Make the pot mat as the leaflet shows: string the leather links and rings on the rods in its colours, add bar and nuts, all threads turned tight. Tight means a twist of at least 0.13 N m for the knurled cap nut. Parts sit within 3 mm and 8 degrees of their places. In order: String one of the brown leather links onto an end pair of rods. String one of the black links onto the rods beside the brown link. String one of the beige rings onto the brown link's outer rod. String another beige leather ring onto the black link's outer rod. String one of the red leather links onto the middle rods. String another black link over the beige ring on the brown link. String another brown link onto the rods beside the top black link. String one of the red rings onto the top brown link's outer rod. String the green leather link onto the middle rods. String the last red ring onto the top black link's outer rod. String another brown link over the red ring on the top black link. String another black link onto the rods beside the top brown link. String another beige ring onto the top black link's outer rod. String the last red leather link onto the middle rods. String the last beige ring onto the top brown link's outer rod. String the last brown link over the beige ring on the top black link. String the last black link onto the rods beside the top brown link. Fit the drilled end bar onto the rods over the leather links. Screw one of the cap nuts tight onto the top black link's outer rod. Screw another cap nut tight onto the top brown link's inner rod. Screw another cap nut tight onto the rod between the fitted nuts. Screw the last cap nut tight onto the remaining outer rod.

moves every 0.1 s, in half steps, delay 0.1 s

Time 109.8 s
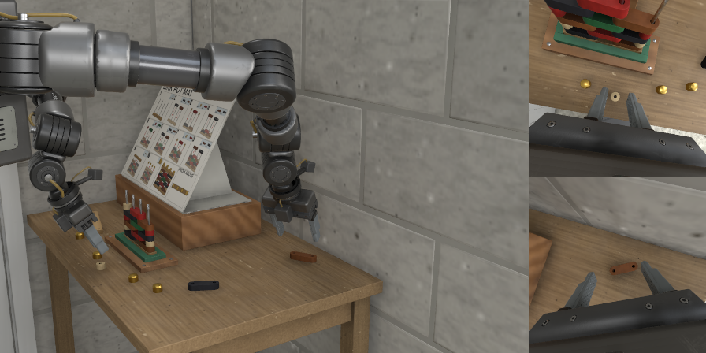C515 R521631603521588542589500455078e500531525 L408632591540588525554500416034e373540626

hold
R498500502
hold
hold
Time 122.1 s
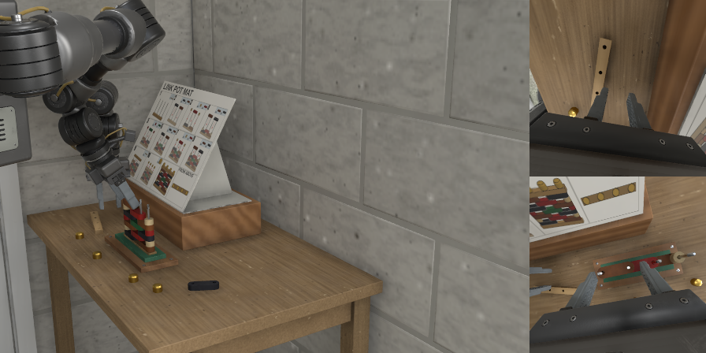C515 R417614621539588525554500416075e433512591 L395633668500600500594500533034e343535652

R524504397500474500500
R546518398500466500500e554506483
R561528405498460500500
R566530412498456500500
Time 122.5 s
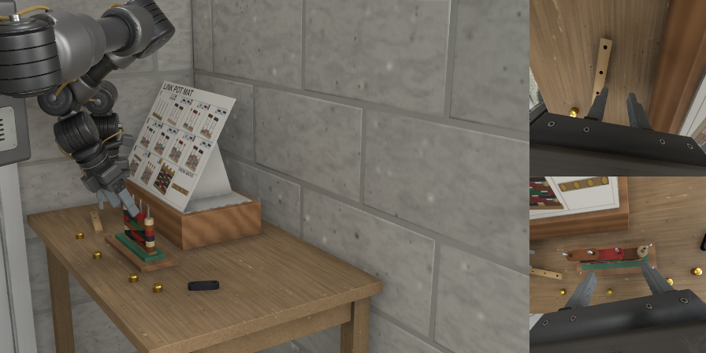C515 R421615603535588532567501426078e440512589 L395633668500600500594500533034e343535652

R570528423500456500500
R570526437500456500500
R568524447500460500500
R560520456500464502500
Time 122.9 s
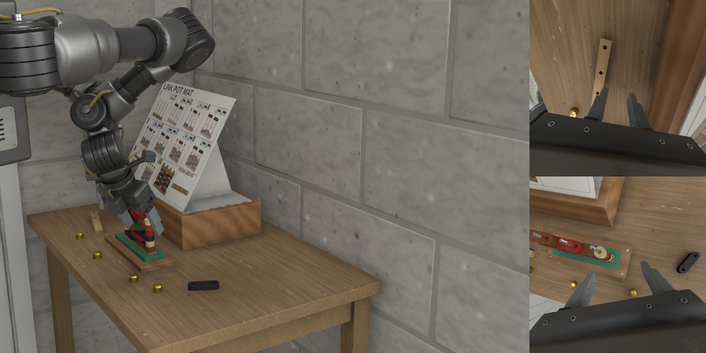C515 R437621586522588542589500454078e473522570 L395633668500600500594500533034e343535652

R555514463500468502500e654562289
R554510467500468500500e621562277
R557510461500466500500e585550273
R562510460502464500500e555530286
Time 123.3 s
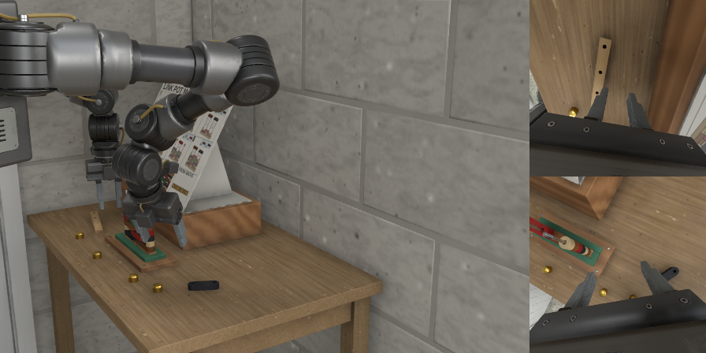C515 R449624579512589544597499475078e498533528 L395633668500600500594500533034e343535652

R564512456504464501500e530512310
R569518451502462502500
R567524453502464502500
R548528466502472502500
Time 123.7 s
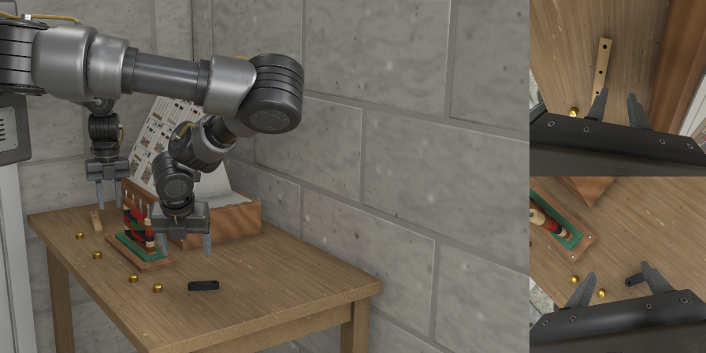C515 R462628569501589546600499500078e503533495 L395633668500600500594500533034e343535652

R526526480502482500500
R509514493
hold
hold
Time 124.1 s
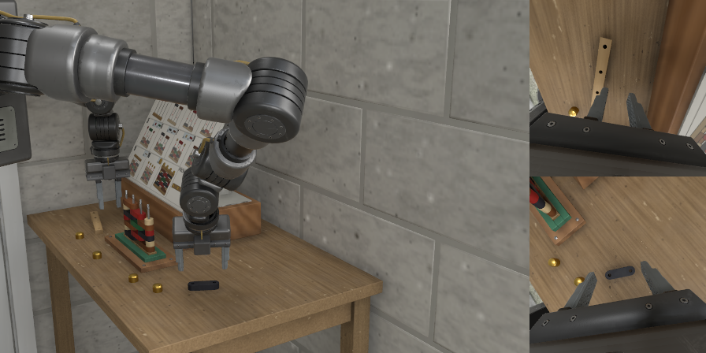C515 R467632565495588547599500511078e502534490 L395633668500600500594500533034e343535652

hold
hold
hold
R498500502
hold
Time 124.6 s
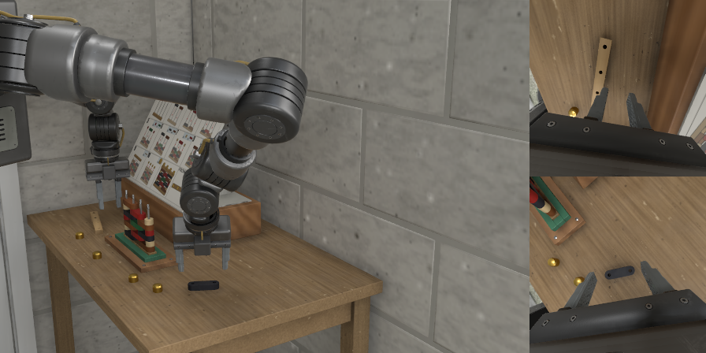C515 R467632565495588547599500511078e502534490 L395633668500600500594500533034e343535652

hold
hold
R500514500500498500500
R500530500
R500542500
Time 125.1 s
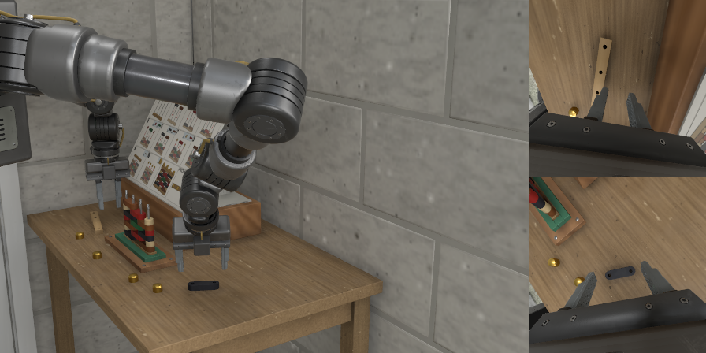C515 R467634565495588547599500511078e502536491 L395633668500600500594500533034e343535652

R500542500
R500532500
R500520498
hold
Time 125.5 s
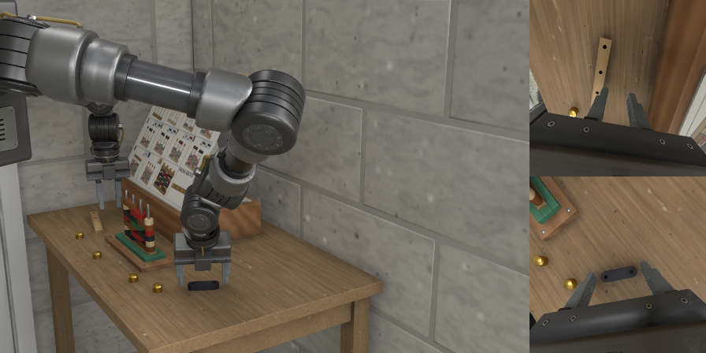C515 R467641565495588546599500511078e501540493 L395633668500600500594500533034e343535652

R500502500
hold
R500500500500498500474
hold
R500500500500500500500
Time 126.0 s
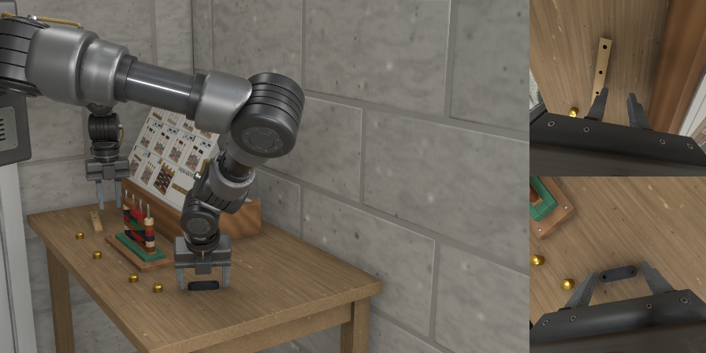C515 R467642565495588547599500512078e501540493 L395633668500600500594500533034e343535652

hold
hold
hold
R498490502
R495472503500502500500
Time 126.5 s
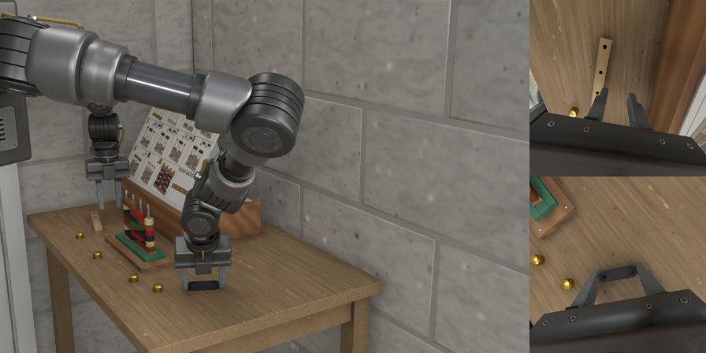C515 R467642565495588547599500512063e501540493 L395633668500600500594500533034e343535652

R490450512500512500500
R478434525500524500500e507472528
R463430538498532500500
R455434547498538500500
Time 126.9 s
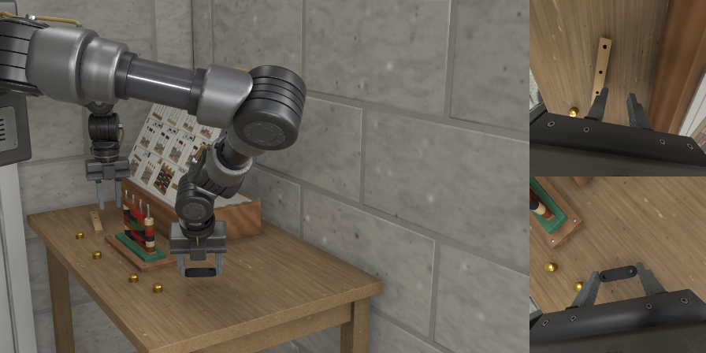C515 R464631568500588547600500501063e503535498 L395633667500600500594500533034e343535652

R455444551498540500500
R457452548500538500500
R458454544500538500500
R461454538498538500500e437422704
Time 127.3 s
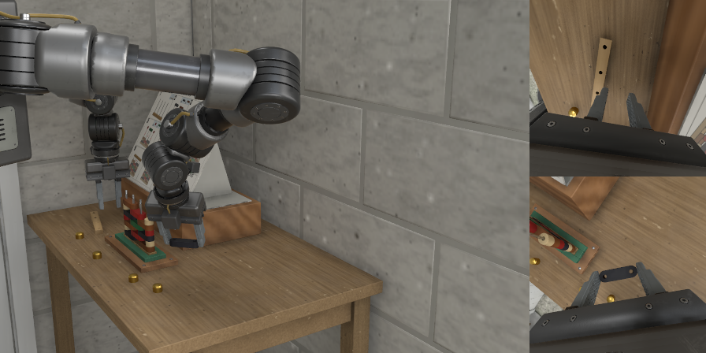C515 R455620578511588546597501474063e500528526 L395633668500600500594500533034e343535652

R465452539498538498500
R467448539498540498500
R467446541498542498500
R464448545498544498500
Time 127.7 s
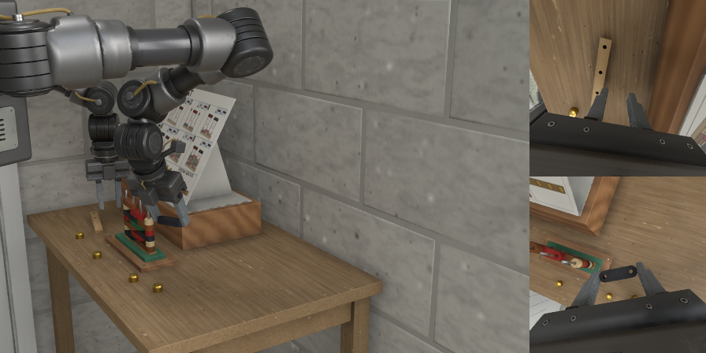C515 R447610585522588541587501450063e480510562 L395633668500600500594500533034e343535652

R459456550498544498500
R453468559498542498500e379436581
R450480565498538498500e383446565
R453496563500534500500e404474549
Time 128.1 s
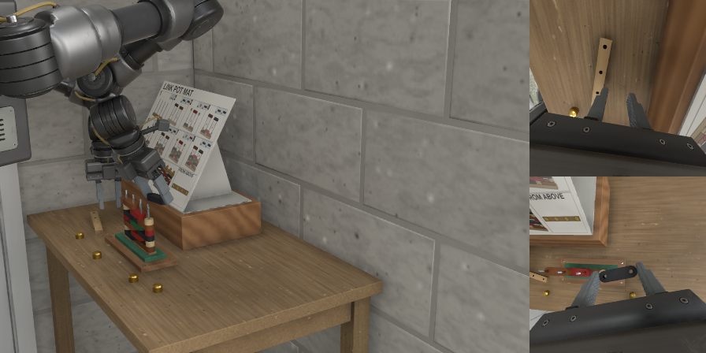C515 R439602596534588532568500427063e455497580 L395633668500600500594500533034e343535652

R458510556500528500500
R474520536500518500500
R487522516500508500500
R497516506
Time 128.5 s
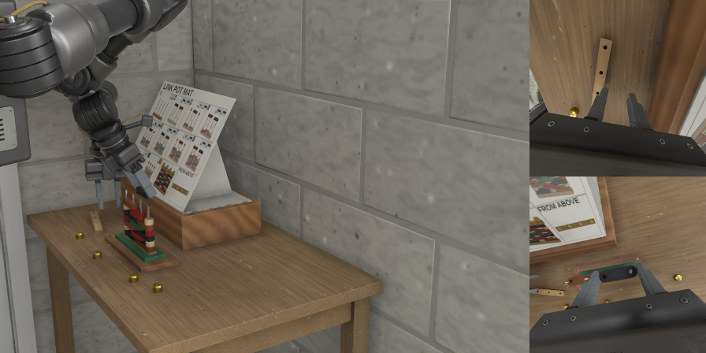C515 R432604606540588525554499416063e445500585 L395633668500600500594500533034e343535652

hold
hold
hold
R500502498
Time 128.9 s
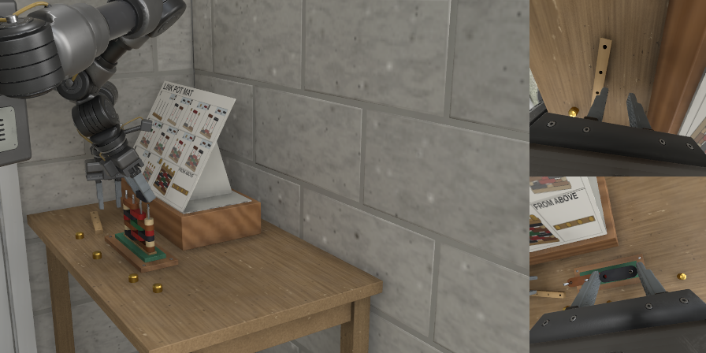C515 R431606606540588525554500416063e445501585 L395633668500600500594500533034e343535652

R500508498
R500514498
R500514500
R500510500
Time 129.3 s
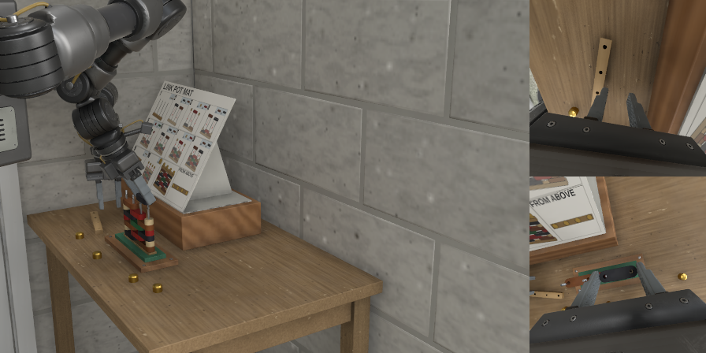C515 R432608606540588525554500416063e445503586 L395633668500600500594500533034e343535652

R498504500
hold
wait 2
R500506500 L498492500506500503500
R500516500 L494484499511500504500
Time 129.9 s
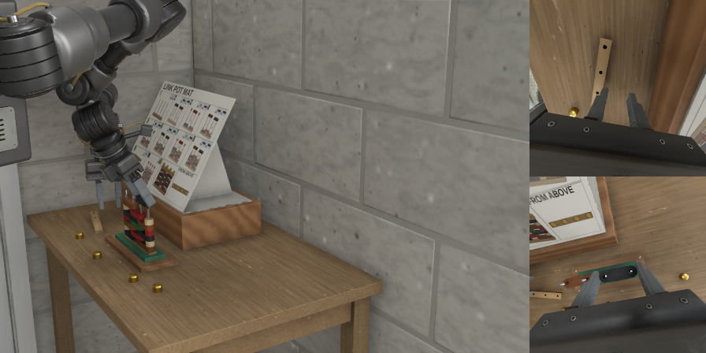C515 R431609606540588525554500416063e445503586 L395633668500600500594500533034e343535652

R500526498 L485480495521500508500
R500530500 L475480494531500511500
R500528500 L467484492536500512500
R500520500500500500512 L467488492538500513500
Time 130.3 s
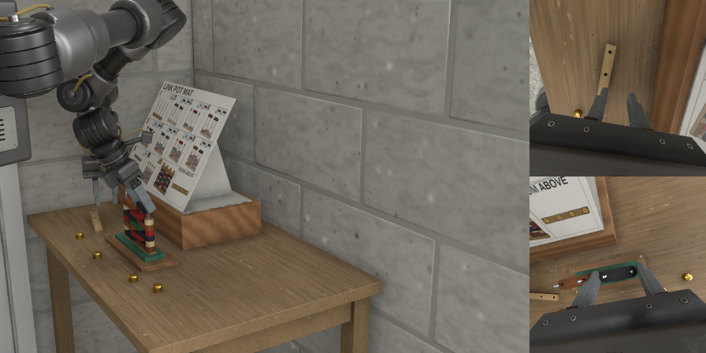C515 R431614606540588525554500416063e444509587 L392629667494598517594500533034e343531653

R500510498 L470502495536500512500e531492483
L479516494533500512500e545496473
R500500500 L486520498525500510500e545506471
R498500500 L496518497515500507500
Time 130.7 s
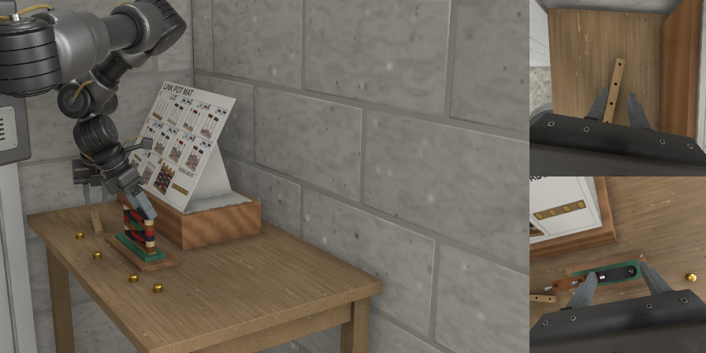C515 R431616606540588525554500416075e444510587 L386630666487591540594499533034e350531649

R489492494 L500510500508500503500
R481484482500498502500
R475482457497488504500
R477488431495474507460
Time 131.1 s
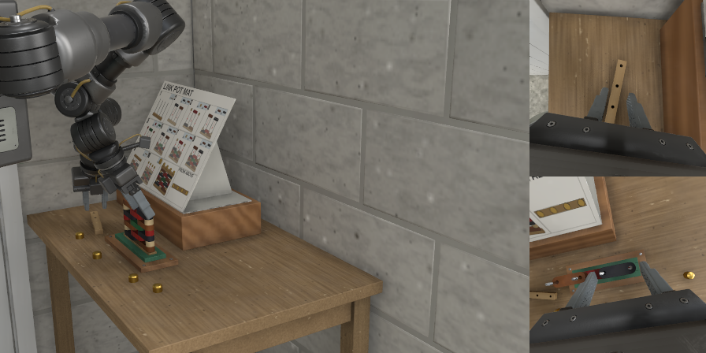C515 R429614603539589525555500417075e443508587 L386632666484588544594500533034e352532647

R499504421490458512460
R522520421485444516460
R535530427481436517464e662548404
R536532429479432515500e669560377
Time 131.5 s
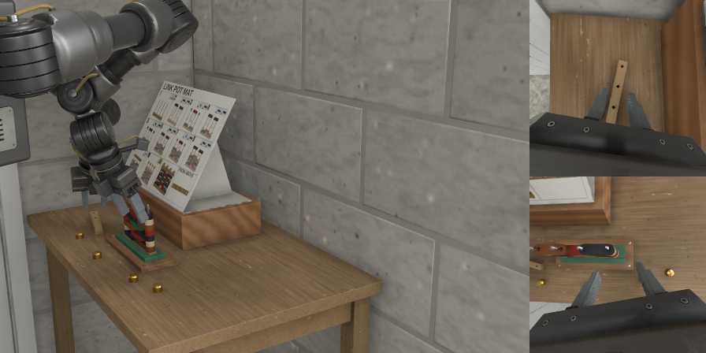C515 R429616588523593528579499438049e464512577 L386632666485588544594500533034e352532647

R534530433478432512500e642548372
R532530432476430510500e612536377
R531530434475430506500e584546387
R533532435475430504500e559544405
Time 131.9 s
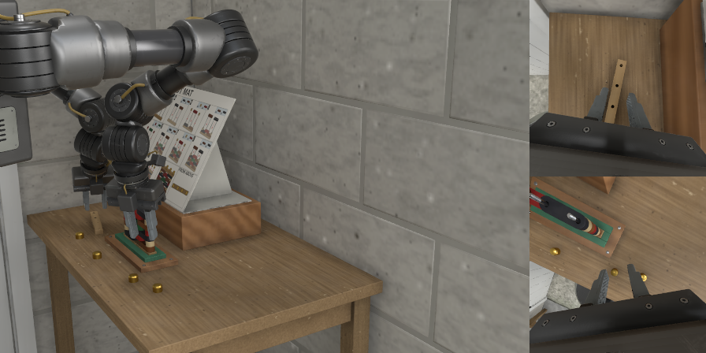C515 R437622574504598518598500482034e488522553 L386632665484588544594500533034e352532647

R533540437476438500500
R530542442480446499500
R519538461484460497500
R509530481490476498500e502530490
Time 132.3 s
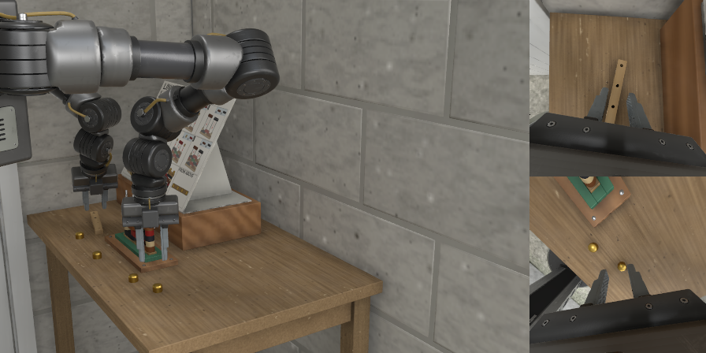C515 R443630562499600503597500523034e493528543 L386632666484588544594500533034e352532647

R503518494496488499500
hold
R500500500
hold
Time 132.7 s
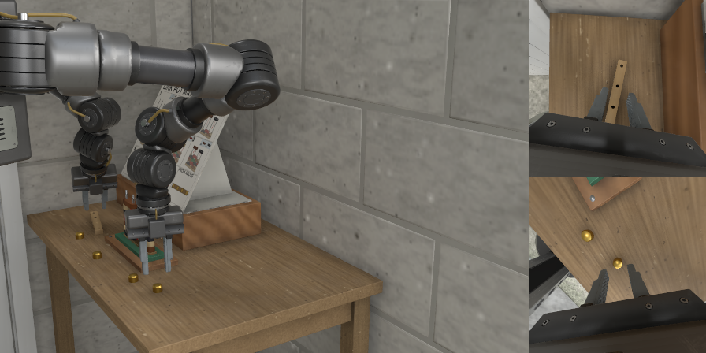C515 R444633561500600500595500530034e493531542 L386632666484588544594500533034e352532647

hold
hold
R500500500
L498500500
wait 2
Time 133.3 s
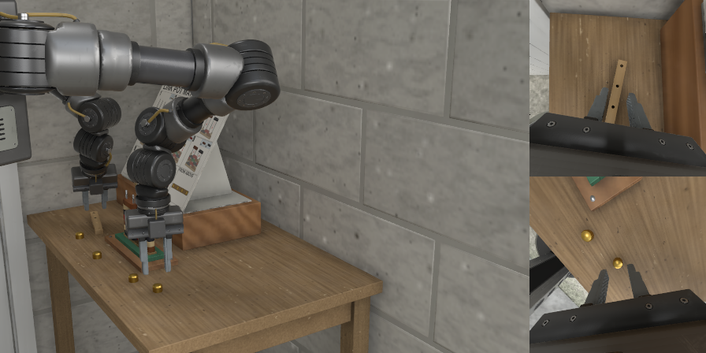C515 R444633561500600500595500530034e493531543 L386632666484588544594500533034e352532647

hold
L498516502
L498532500500502500500
L498542500
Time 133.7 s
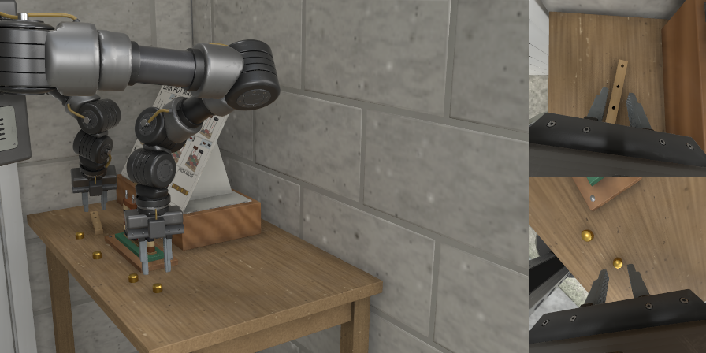C515 R444633561500600500595500530034e493531543 L385635666485588544594500533034e352535647

L500542500
L500532500
L500520498500500500475
L500506500
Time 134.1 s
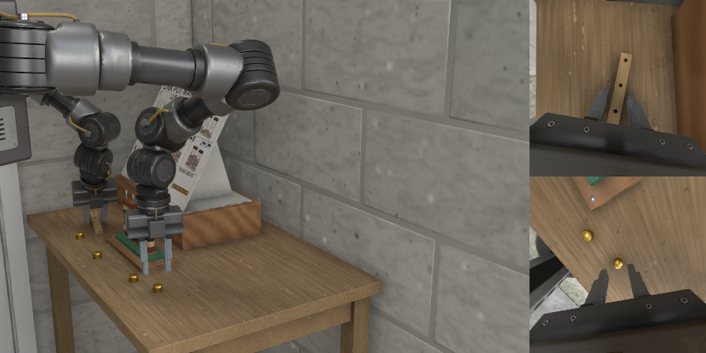C515 R444633561500600500595500530034e493531543 L385641666485588544595500532034e353539646

hold
hold
L500498500
L500484498500502500500
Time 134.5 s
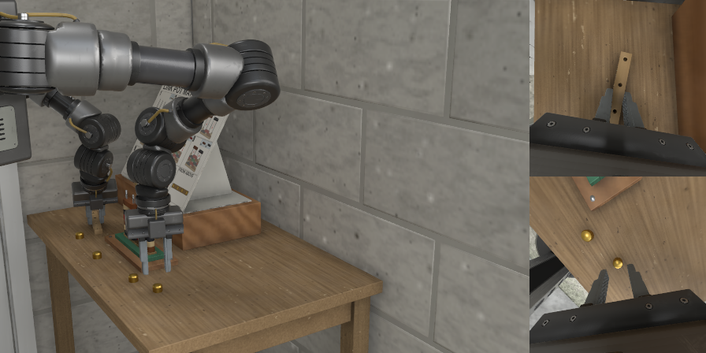C515 R444633561500600500595500530034e493531543 L385642666485588545595500532019e353540645

L505466495500508500500
L515444482500526500500
L528428466500544500500
L539428452502560500500
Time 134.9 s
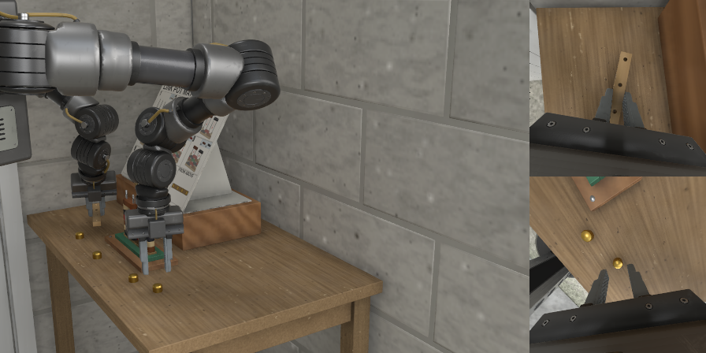C515 R444633561500600500595500530034e493531543 L389632662493588547599500516019e352531648

L546434447502568500500e504436503
L548444445502574500500e499438506
L548450447500576500500
L543454452500576500500
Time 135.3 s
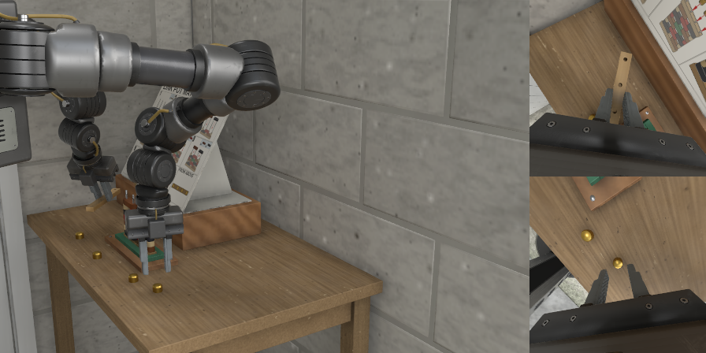C515 R444633561500600500595500530034e493531542 L398620651516587546594501466019e351519649

L540456456500578500500
L537456462498578498500
L535458461498578500500e445464527
L533460463498578500500e449470524
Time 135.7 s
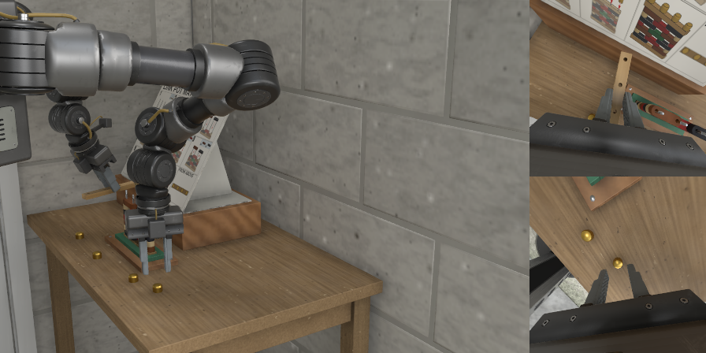C515 R444633561500600500595500530034e493531542 L406611643537588531563501422019e343511654

L533464461498580500500e452474520
L531468461498578500500e461482516
L531472459498580500500e474486510
L532478455498580500500e487488504
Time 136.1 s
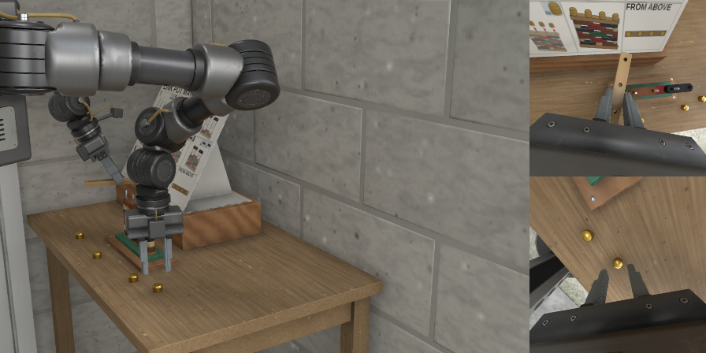C515 R444633561500600500595500530034e493531542 L412604635547588506512501401019e336507657

L532482455498578500500e505490497
L532486453500578500500e518492491
L531490450500578500500e536490482
L531496447500580502500
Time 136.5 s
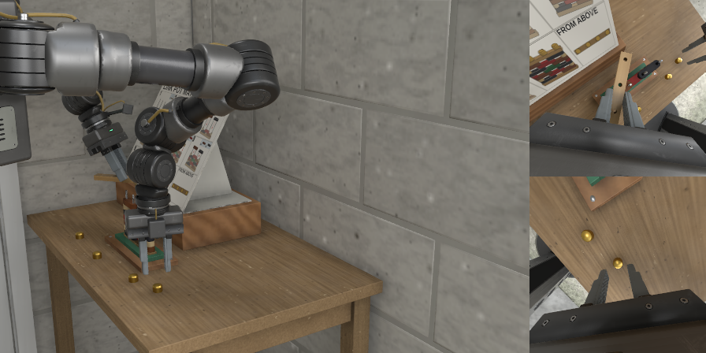C515 R444633561500600500595500530034e493531543 L418601625543588481458500409019e339505655

L531502449500576502500
L526510454500566500500
L521516463500554500500
L512520476500536500500
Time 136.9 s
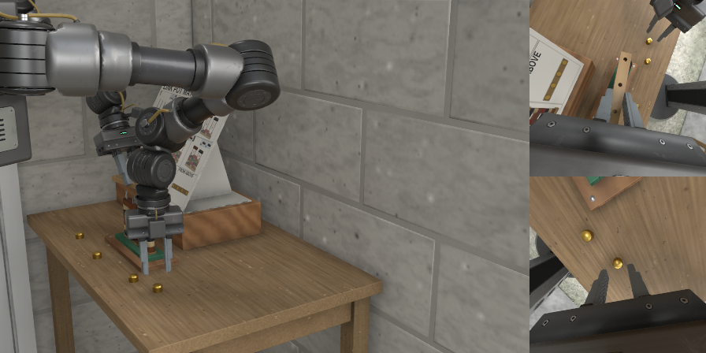C515 R444633561500600500595500530034e493531543 L424603616529588463421500438019e351505648

L506520487500520500500
L501514496500508500500e506518499
L500504500e500510502
hold
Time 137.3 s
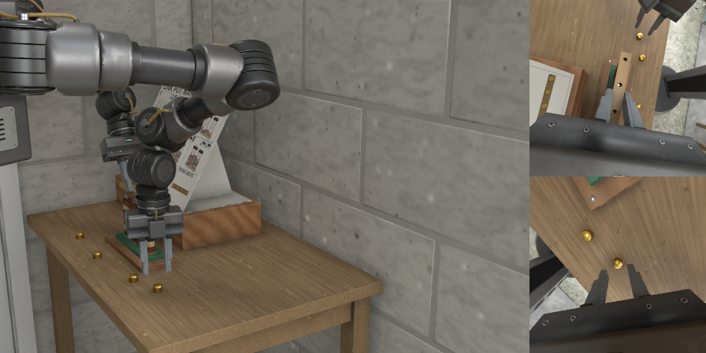C515 R444633561500600500595500530034e493531543 L425606614525588460416500446019e354508647

hold
hold
hold
L500504500
L500508498
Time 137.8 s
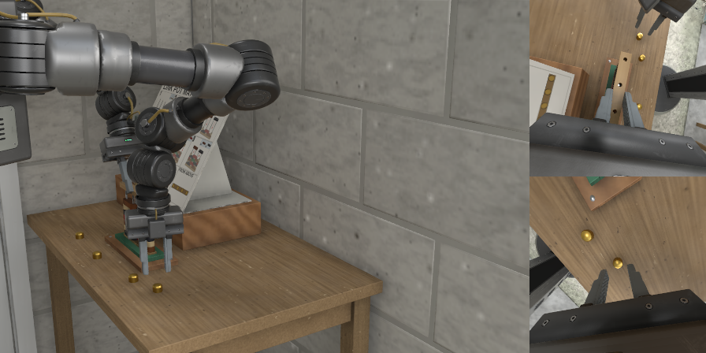C515 R444633561500600500595500530034e493531542 L425606614525588461416500446019e354508647

L500514498
L502514500
L502510500
L500504500
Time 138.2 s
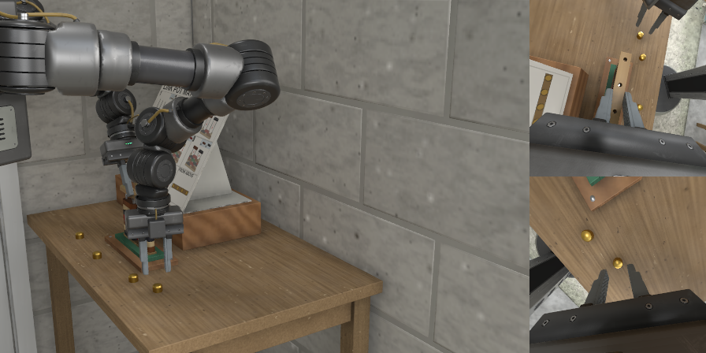C515 R444633561500600500595500530034e493531542 L425608614525588460416500446019e355510646

hold
hold
hold
L500508500
L500518500
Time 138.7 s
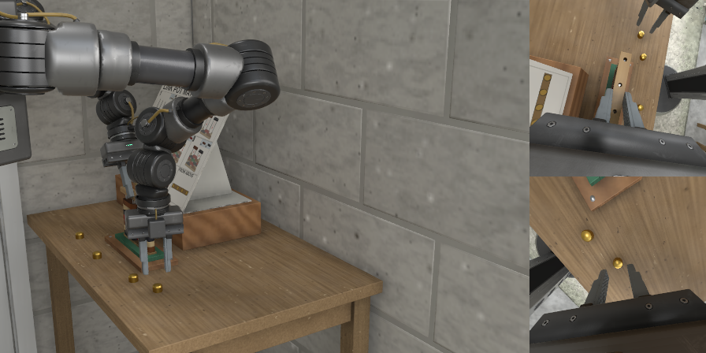C515 R444633561500600500595500530034e493531542 L425609614525588461416500446019e355511646

L500524500
L500522500
L500512500e500516500
Le498510502
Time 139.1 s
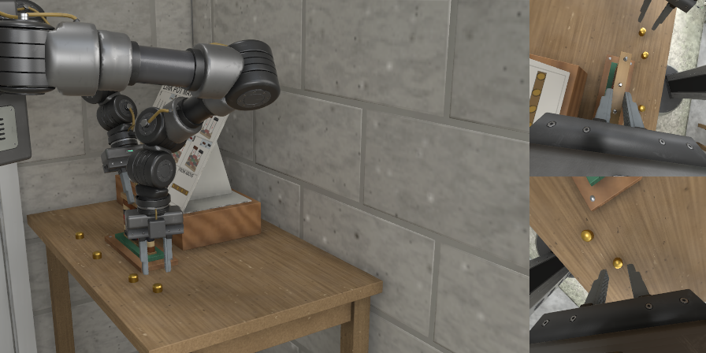C515 R444633561500600500595500530034e493531542 L425613614525588460416500446019e355514646

L498504500
hold
hold
R500516500
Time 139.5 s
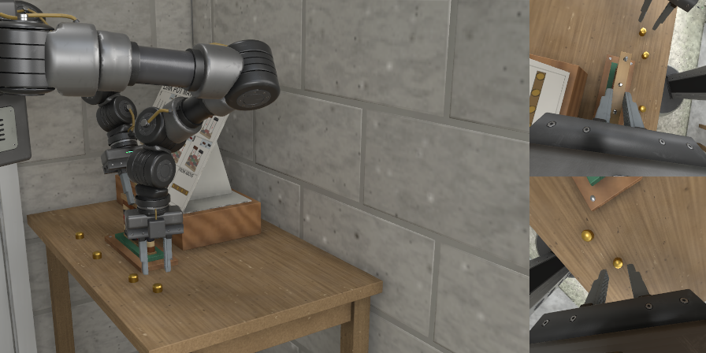C515 R444633561500600500595500530034e493531543 L425613614526588460416500446019e355514647

R500532500
R500542500
R500540500
R502532500
